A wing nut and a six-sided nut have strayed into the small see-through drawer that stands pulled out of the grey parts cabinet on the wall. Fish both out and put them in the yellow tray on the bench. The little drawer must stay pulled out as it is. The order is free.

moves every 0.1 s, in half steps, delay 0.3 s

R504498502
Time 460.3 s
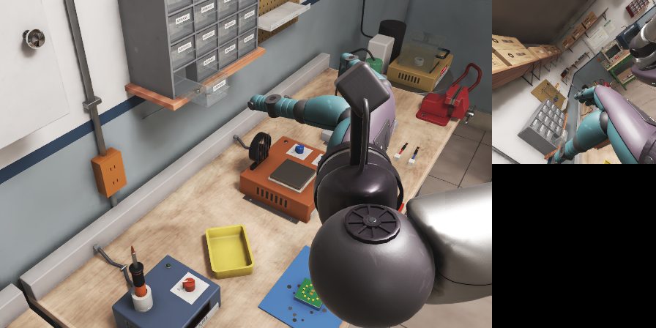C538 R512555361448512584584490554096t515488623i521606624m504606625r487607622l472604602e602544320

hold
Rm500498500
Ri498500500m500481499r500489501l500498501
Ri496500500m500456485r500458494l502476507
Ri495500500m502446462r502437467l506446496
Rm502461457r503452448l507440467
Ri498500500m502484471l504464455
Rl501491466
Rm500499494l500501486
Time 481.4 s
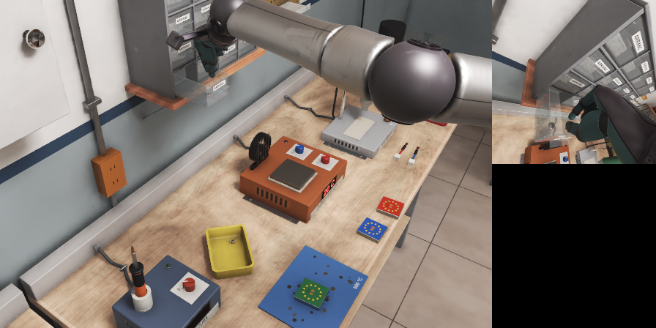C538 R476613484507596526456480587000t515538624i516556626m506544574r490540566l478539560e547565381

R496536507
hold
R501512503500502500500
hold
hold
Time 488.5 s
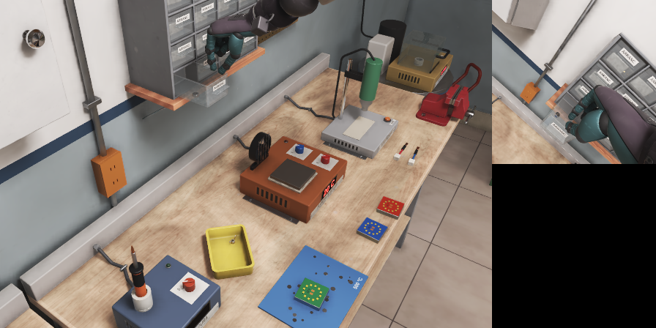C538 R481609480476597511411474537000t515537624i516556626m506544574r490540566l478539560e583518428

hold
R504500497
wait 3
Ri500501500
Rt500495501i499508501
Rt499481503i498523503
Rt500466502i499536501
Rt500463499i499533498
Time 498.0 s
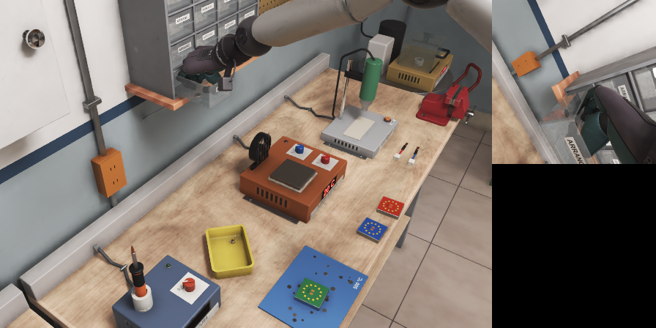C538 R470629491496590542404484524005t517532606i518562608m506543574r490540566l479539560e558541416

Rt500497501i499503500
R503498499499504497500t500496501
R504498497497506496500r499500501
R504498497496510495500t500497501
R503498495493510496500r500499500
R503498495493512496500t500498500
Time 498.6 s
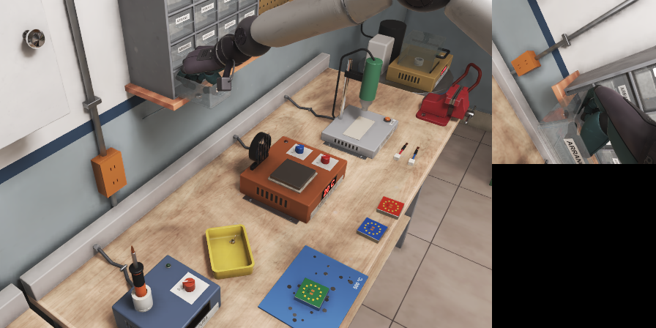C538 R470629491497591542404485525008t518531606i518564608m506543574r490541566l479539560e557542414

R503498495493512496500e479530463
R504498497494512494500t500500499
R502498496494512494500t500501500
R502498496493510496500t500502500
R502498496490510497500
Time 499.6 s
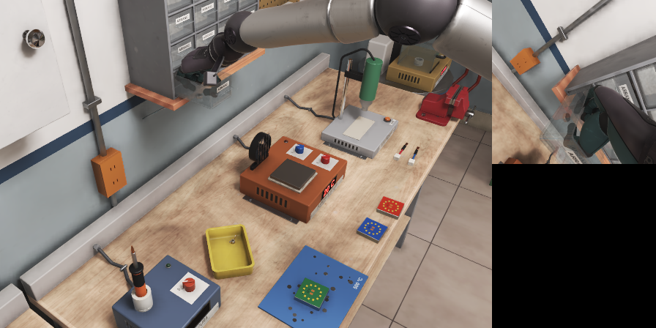C538 R470629489505594535408491539010t517529606i517564608m506543574r490540566l479539560e552549404

R500498496486504501500t500499500r500501500
R500498496487504502500
R500498496486502504500
R500498496486502504500
R500498496486502504500
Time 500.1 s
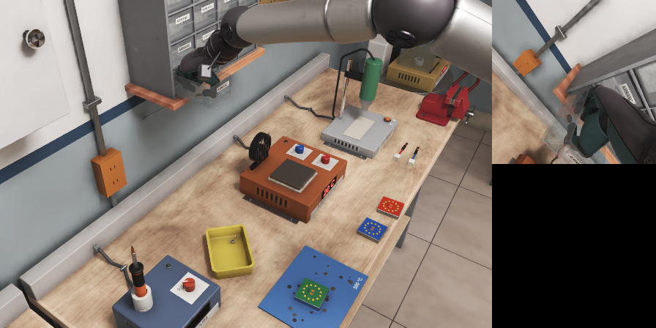C538 R470630487507596526410495544009t517530606i518564607m506543574r490540566l479539560e551550405

R499498497486502504500r500499500
R499498497486502504500i500501501
R501500498486500504500i500502501
R502500496486500504500
R502500496486500501500
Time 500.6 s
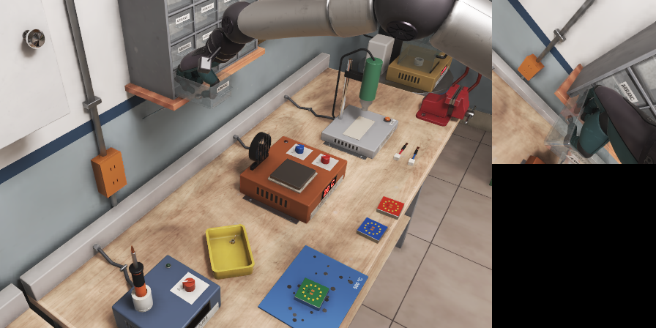C538 R470630486505598518411496545009t517529606i518564607m506543574r490540566l479539560e552549408

R502498496486502501500
R504498497488502500500
R504498497489502499500i499501500
hold
hold
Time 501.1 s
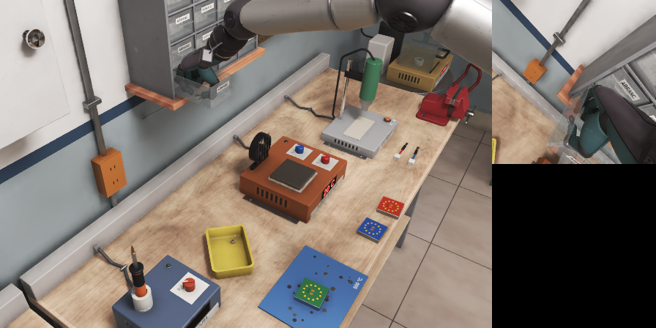C538 R470630485503600509411498546010t517529606i518565608m506543574r490540566l479539560e554548412

hold
hold
R504498502500502500500
R503498499500506500500
R503498499500510500500i500500499
R503498499498512499500
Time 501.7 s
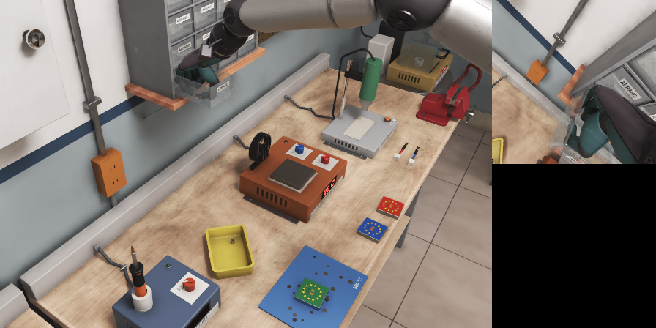C538 R470630484503600504411501547010t517529606i517565608m506543574r490540566l479539560e554548414

R503498499499514497500
R503498499501514498500
R504498497502514496500
R503498499502514496500
R503498499502512496500i499500501
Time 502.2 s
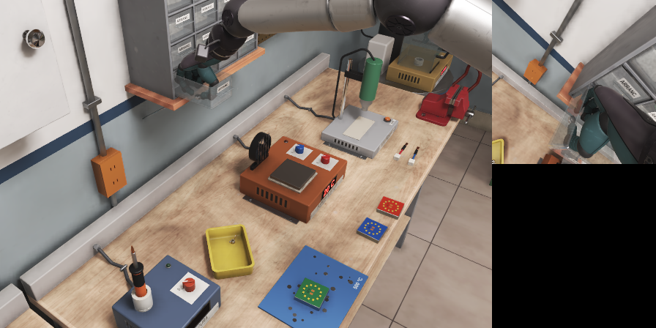C538 R470630484504600504414501552010t517529606i518565607m506543574r490540566l479539560e553549412

R503500499501510498500
R503500499501508498500
R504502500
R504504500
R504506500500502500500
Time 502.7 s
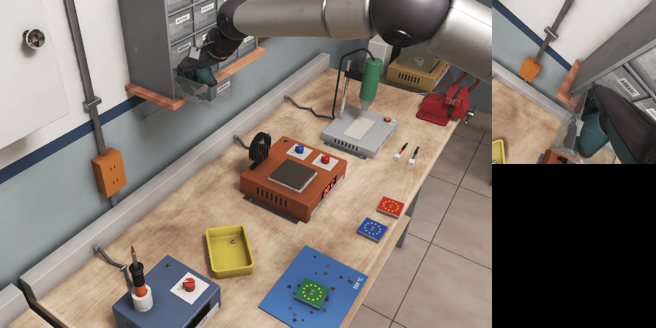C538 R470630483506600505419502559010t517529606i517565608m506543574r490540566l479539560e551551408

R504508500
R504498500500500500500
hold
hold
hold
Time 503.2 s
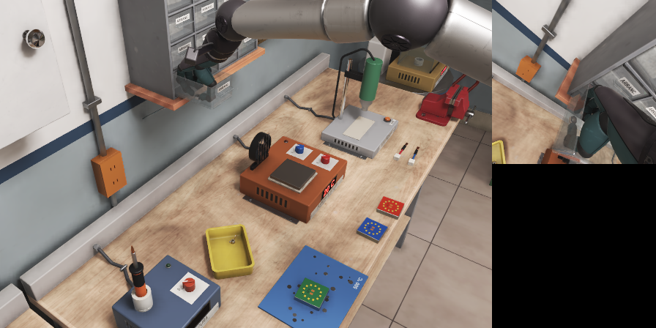C538 R470630483506600505421502561010t517529606i518564607m506543574r490540566l479539560e551552407

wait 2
R503500499501500503500
R503500499500500504500t500505500i500495500
hold
Ri501495500
Rt500502500i501495500
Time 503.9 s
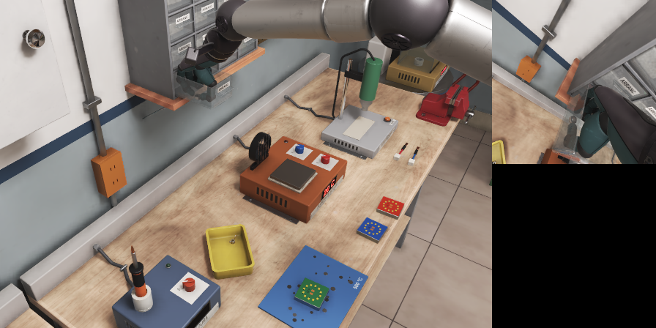C538 R470630483506600506421501561010t517529606i518564608m506543574r490540566l479539560e551552407

Rt500498500i500499500
Rt500499499i500498499m500500499r500500499l500500499
Rt501502498i500498498m500500497r500500497l501500497
hold
Rt501504499i501497499m500500497r500500497l501500497
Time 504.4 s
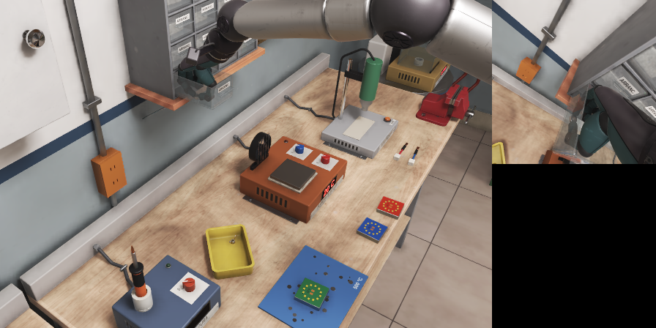C538 R470630483505600505420500561004t517532607i518559608m506543574r490540566l479539560e551551407

Rm500500497r500500497
Ri500496499m500500497r500500497l500500498
Ri500496499m500500497r500500497l500500498
Rm500500497r500501498l500501498
R504500502502500501500m500500497r500501498
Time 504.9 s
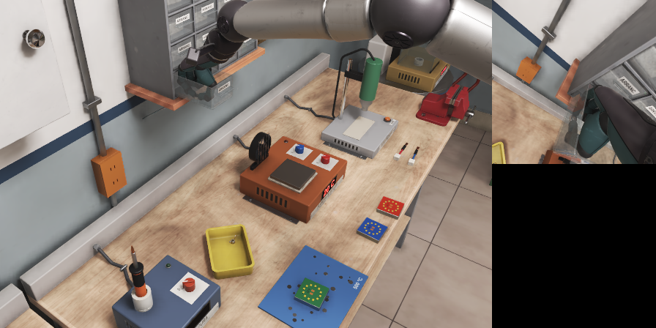C538 R470630483505600505421500561002t518534606i519558607m506543569r490540561l479539556e551551407

R504498502504498502500
R503496504507496504500m500501498r500501499l500501499
R503494504511494506500
R502494505513492505500
R502494505513492505500r499501499
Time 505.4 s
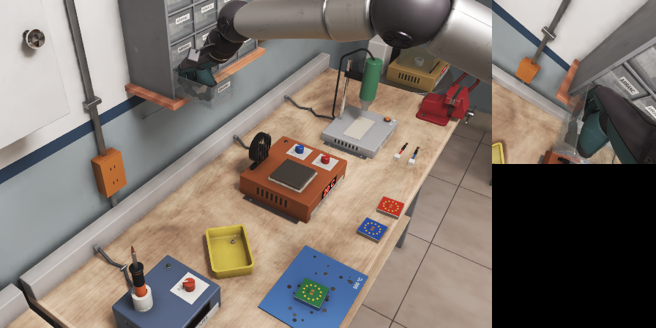C538 R470630483504600506420499560002t518534606i518558608m506543565r490540559l479540553e551551407

R502496505513490505500
R502496505513490505500
R503496506512488507500
R503496506512488507500
R505496507511486506500
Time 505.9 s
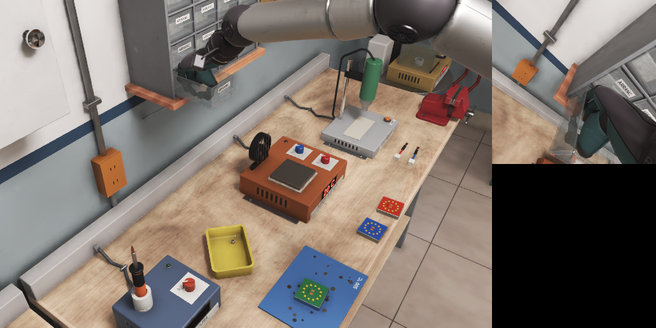C538 R469630484500599515417492555002t518534606i518558608m506544564r490542558l478541553e552549405

R503496506509486505500
R505496507509486505500
R505496507507484504500
R504496505507484504500
R506496506505482503500
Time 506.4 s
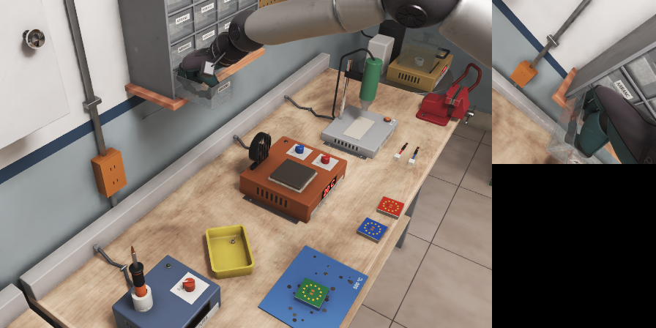C538 R469629486495597522413485547002t518534606i518558608m506544564r490542558l478541553e554545408

R505494503504482502500
R505492503504482502500
R505492503504482502500
R505490503504482502500
R505488503504482502500
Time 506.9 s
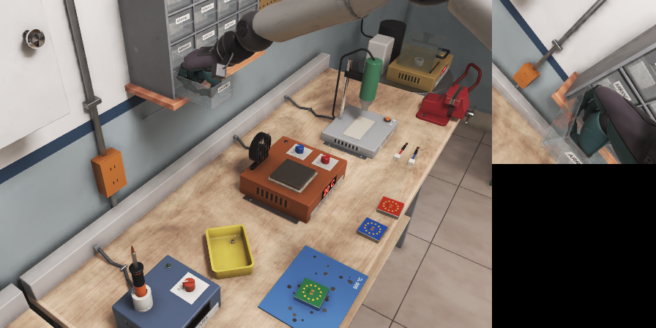C538 R469629487491596525408482536002t518534606i518558608m506544564r490542558l478541553e559540416

R505484503504482502500
R506482501504482502500
R509478500505484503500
R510476499506486506500
R511472497506488506500
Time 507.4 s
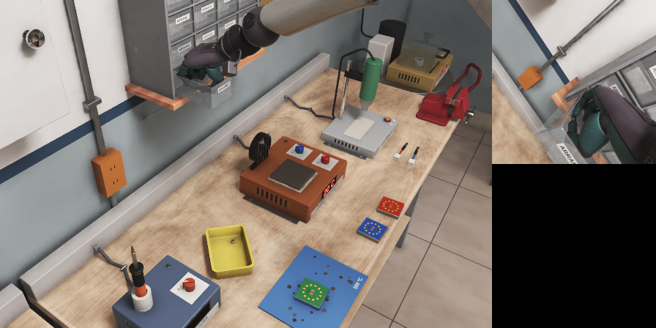C538 R469627487487595527405480524002t518534606i518558608m506544564r490542558l478541553e564536425

R512468495508490507500
R514464492507492508500
R516458491508494511500
R519458490506496515500
R520456488506496517500
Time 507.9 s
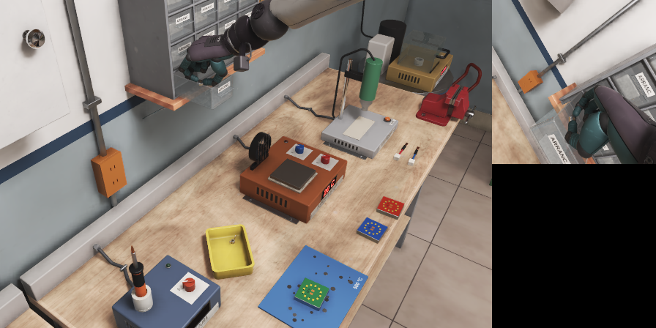C538 R471622487482594530404477515002t518534606i518558608m506544564r490542558l478541553e572532433

R519462490505498516500
R516466491504500514500
R511472492503500511500e544506545
R508480493501500510500e533508534
R507488495e522508526
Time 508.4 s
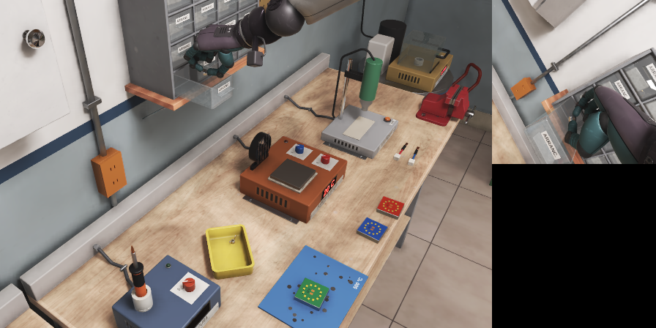C538 R474614485472590533406467511002t518534606i518558608m506544564r490542558l478541553e584528443

Re509504512
R504496497
hold
hold
hold
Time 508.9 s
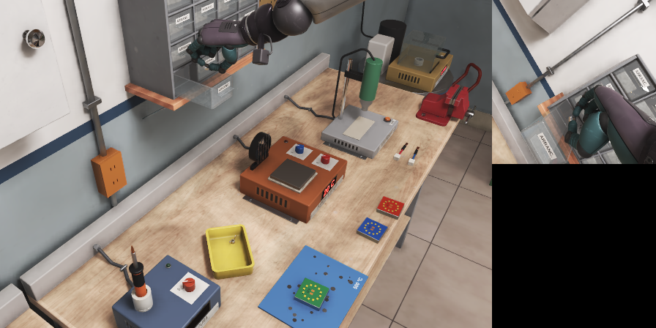C538 R475611484468588534408462511002t518534606i518558608m506544564r490542558l478541553e591529450

R511498492
R519498486
R532498474500502500500e526490510
R544502465
R554512457499502497500
R560522449497502496500
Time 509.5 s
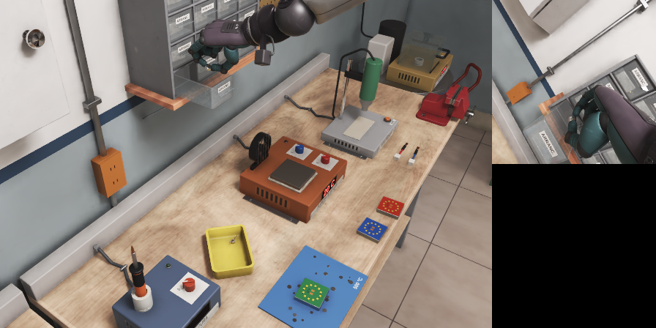C538 R476611483468588534408462511002t518534606i518558608m506544564r490542558l478541553e592528450

R560536444496502495500
R557550442494502494500
R549562445492502493500
R540572452491504495500e501532528
R527578463491504495500e492544532
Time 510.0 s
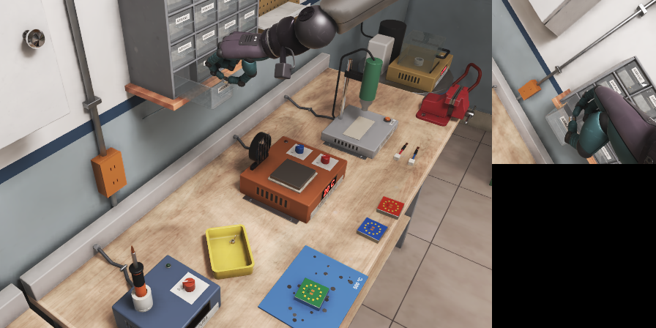C538 R486615474470589533408464513002t518534606i518558608m506544564r490542558l478541553e599526452

R515578474493504496500e483552532
R500566488496502495500e476550523
R489554496e472544517
R485538506496500498500
R484522507498500499500
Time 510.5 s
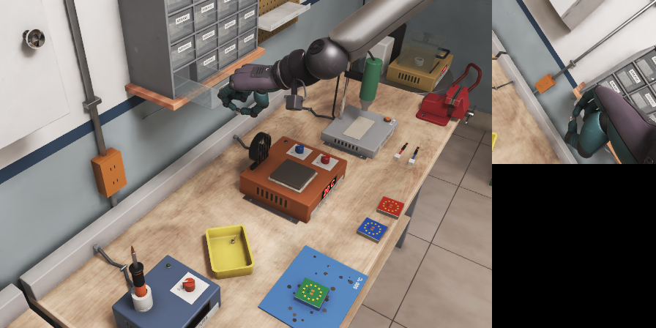C538 R492630466473592529407468517002t518534606i518558608m506544564r490542558l478541553e599532457

R486512508
R487504507
R489502508
R489498508
R489498508
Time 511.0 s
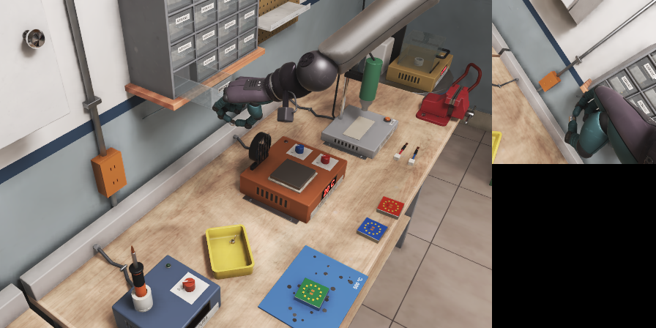C538 R489636467475593528406469517002t518534606i518558608m506544564r490542558l478541553e595538460

R492498507
R494498506
R498498504
Rt499503498i501496498
hold
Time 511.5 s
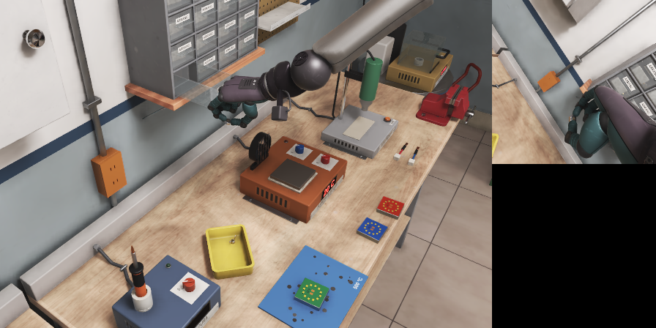C538 R487637469475593528406469517002t518534606i518558608m506544564r490542558l478541553e593539459

hold
hold
hold
R501498498
hold
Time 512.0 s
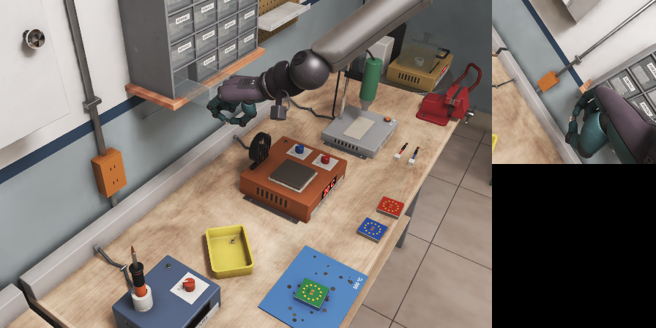C538 R486637469475593528406469517002t517534606i519558608m506544564r490542558l478541553e593539459

hold
Rt500504499i500496498
hold
hold
R499498502t501501499i500498499m500500501r500500501
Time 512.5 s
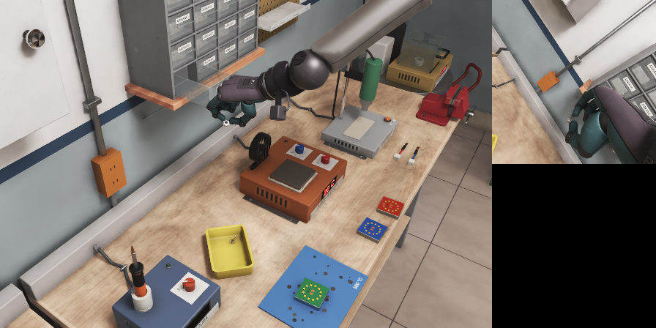C538 R486637469475593528406469517002t517534606i519557608m506544564r490542558l478541553e593539459

R496498503t501500500i500499500m500500502l501500501
R494498503t500502501i500497501m500499510r500499508l501498507
Rt500503501
Rt500504501i500498501
Rt500504500
